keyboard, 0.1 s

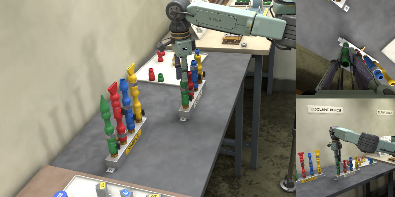R 61 568 1108, 0 100 0, -19 0 98, 19. Base. Camera 717, -6 50 86, 99 12 0

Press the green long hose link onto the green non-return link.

> z12
